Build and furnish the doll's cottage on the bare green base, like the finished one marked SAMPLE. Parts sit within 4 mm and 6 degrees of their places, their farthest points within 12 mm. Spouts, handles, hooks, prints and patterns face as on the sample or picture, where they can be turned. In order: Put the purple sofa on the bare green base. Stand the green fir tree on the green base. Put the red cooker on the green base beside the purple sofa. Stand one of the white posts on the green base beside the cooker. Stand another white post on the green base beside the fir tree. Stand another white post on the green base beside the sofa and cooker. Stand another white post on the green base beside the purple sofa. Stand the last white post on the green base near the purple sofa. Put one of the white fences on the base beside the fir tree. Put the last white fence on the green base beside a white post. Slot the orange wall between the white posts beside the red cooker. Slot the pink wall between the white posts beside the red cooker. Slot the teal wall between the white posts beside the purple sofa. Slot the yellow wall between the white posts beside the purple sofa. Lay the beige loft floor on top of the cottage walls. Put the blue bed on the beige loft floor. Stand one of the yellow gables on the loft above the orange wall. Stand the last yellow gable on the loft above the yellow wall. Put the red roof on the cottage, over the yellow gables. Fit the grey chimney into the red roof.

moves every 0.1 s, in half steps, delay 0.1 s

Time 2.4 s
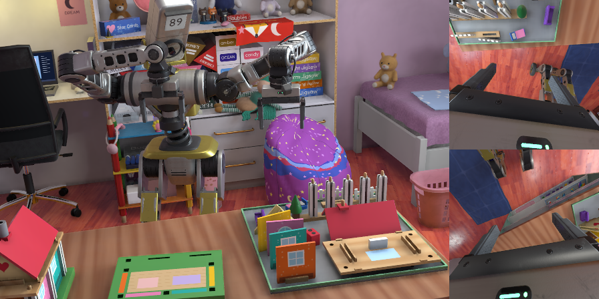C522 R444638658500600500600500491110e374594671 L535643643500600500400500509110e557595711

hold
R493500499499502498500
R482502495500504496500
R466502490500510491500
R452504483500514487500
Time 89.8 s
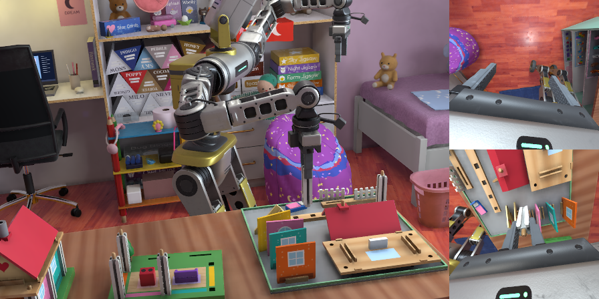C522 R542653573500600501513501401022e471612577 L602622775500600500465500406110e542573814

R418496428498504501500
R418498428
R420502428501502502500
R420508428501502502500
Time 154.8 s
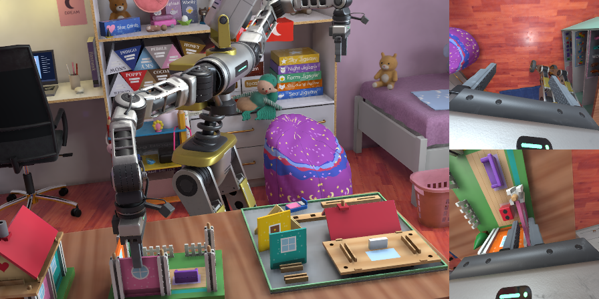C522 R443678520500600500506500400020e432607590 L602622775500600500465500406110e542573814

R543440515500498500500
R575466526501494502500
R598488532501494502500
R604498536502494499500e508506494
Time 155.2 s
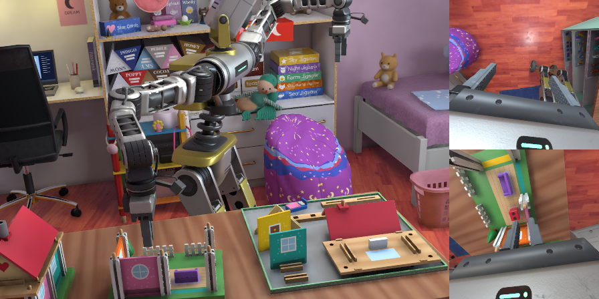C522 R455666524499600500509500400020e430604591 L602622775500600500465500406110e542573814

R604502536502494499500
R603504534500494500500
R604506536500494500500
R604506536501494497500
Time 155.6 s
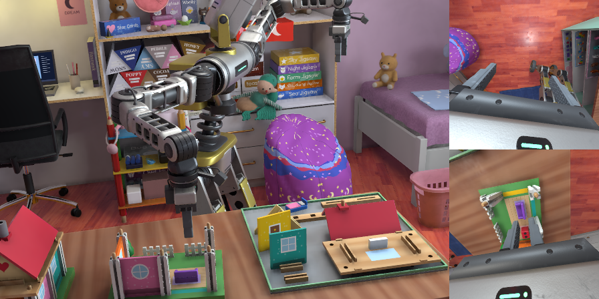C522 R478666532499600500513500401020e435605588 L602622775500600500465500406110e542573814

R602506535501494497500
R602506535500494500500
R602504537500494500500
R603504534500492500500
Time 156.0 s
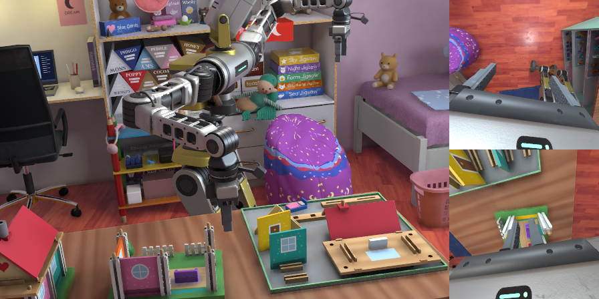C522 R500668539499600500518500402020e445607583 L602622775500600500465500406110e542573814

R601504533500492500500
R598506532500494500500
R588510530500496500500
R575520526500496500500
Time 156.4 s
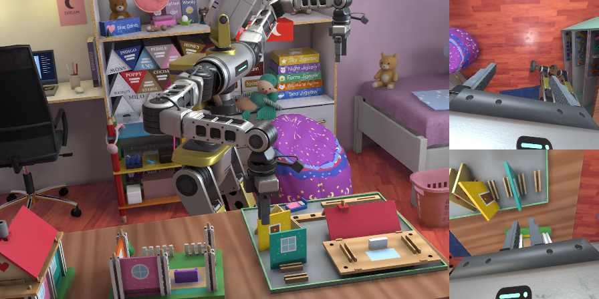C522 R520669546499600500522500403020e456609579 L602622775500600500465500406110e542573814

R551526518
R527530509
R511524504
R503514501501498497500
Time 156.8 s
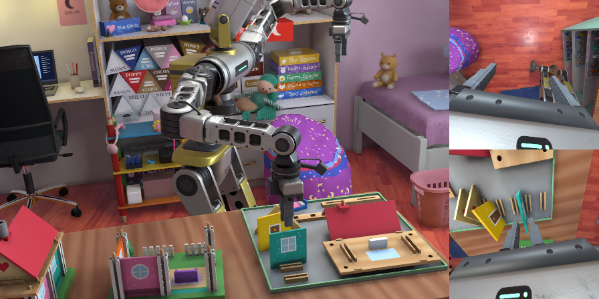C522 R532674550499600500524500403020e466612578 L602622775500600500465500406110e542573815

hold
R500500500500500500500
R500500500
R500500500
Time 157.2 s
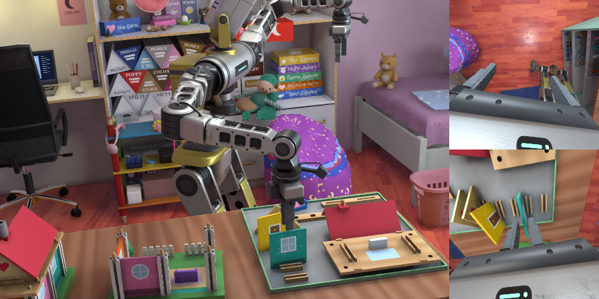C522 R532676550500600500525500403020e466612578 L602622775500600500465500406110e542573815

hold
R500506500
R499514503
R499526503
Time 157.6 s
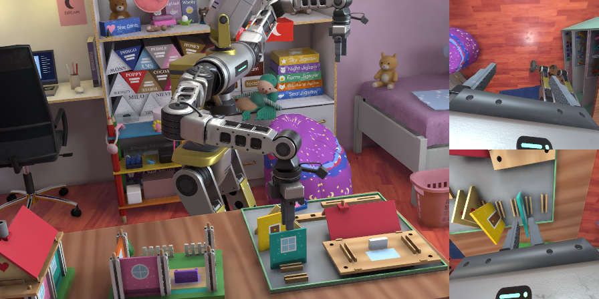C522 R532677550500600500525500403020e466613578 L602622775500600500465500406110e542573815

R499536503
R500538500
R500528500499500498500
R500516500
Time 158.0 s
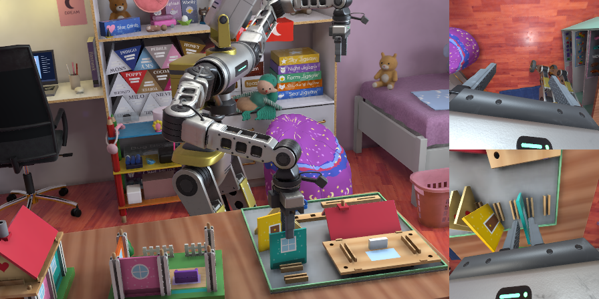C522 R532684550500600500524500403020e467614578 L602622775500600500465500406110e542573815

hold
hold
R501500502500500500480
hold
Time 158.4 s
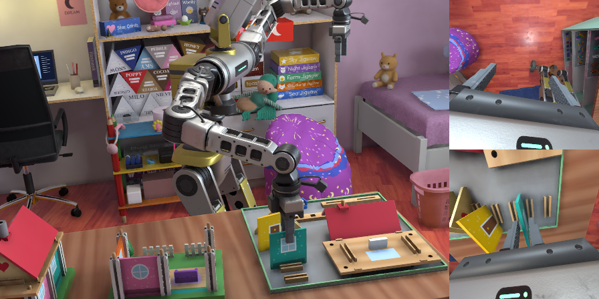C522 R532685550500600500525500403019e467614578 L602622775500600500465500406110e542573815

hold
hold
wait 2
R500482500
R497464499
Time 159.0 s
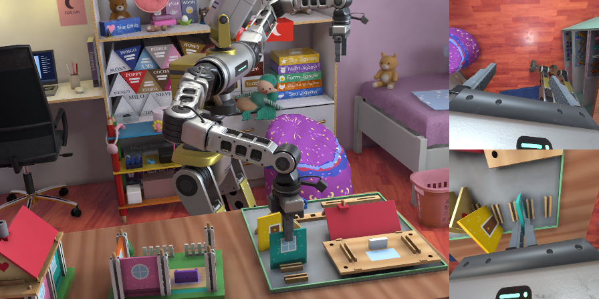C522 R532685551500600500525500403005e466614578 L602622775500600500465500406110e542573815

R490450494
R479442488501502502500
R457442481499504503500
R437448471499506503500
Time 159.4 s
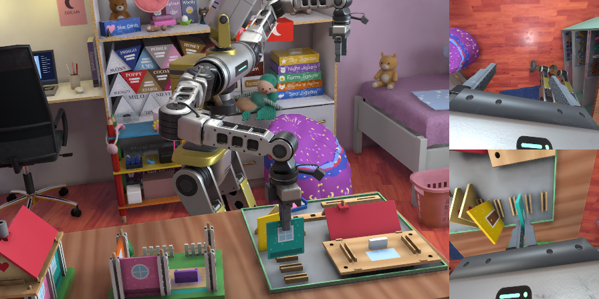C522 R528673549500600500524500403005e461611578 L602622775500600500465500406110e542573815

R423452462501506502500
R418454460501506502500
R416456461499508503500
R417456462499508503500
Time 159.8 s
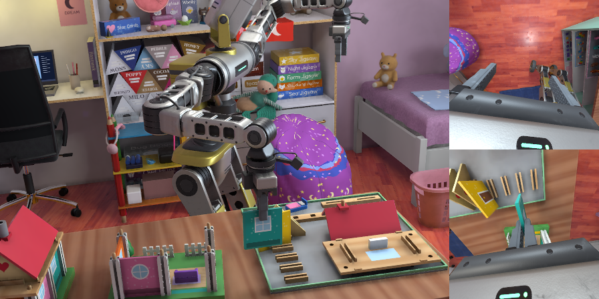C522 R511663541498600500519500402005e451608581 L602622775500600500465500406110e542573814

R418454460499508503500
R418456460500508504500e471498510
R418456460500506504500e477502507
R419456462499506503500e481502507
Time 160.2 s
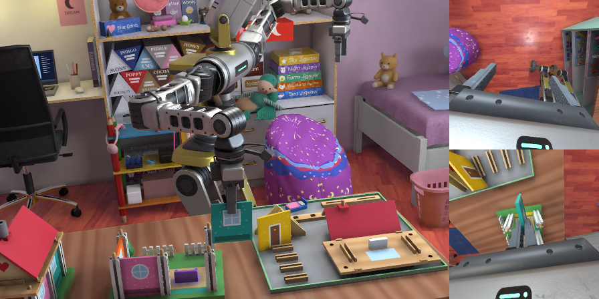C522 R493653532496600500513500401005e444607583 L602622775500600500465500406110e542573814

R419458462499508503500
R424468463499506503500
R436492469499506503500
R448516476
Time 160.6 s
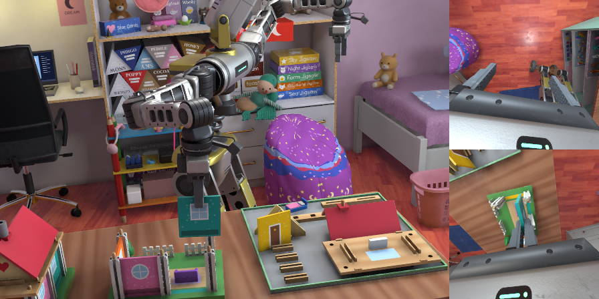C522 R476645524495600500508500400005e442606584 L602622775500600500465500406110e542573814

R471528485499502503500
R490528494
R500520500
R501510502
